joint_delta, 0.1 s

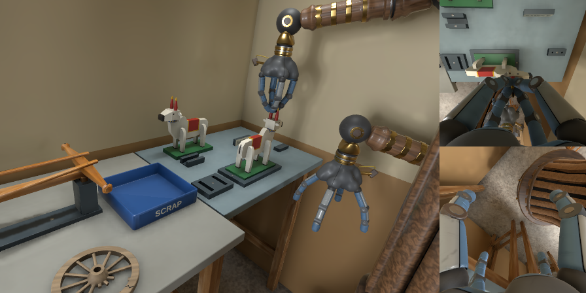R joints 50 22 -117 113 20 -102 -68, 339 58 787, 0 -1 -100, -79 62 0, 195, tips 0 -110 179, 109 0 179, 0 109 179, -109 0 179. L joints -54 91 107 122 -81 -75 113, 564 255 1050, 0 0 -100, 100 3 0, 3, tips 0 11 179, 11 0 179, 0 -12 179, -12 0 179. Torso joints 472. Base. Camera -377 456 1273, 92 -3 -39, 2 -99 11

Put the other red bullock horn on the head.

Rt500500500 L501499501498500500501497t500497498i492500495m500505497r507499496 B500500500
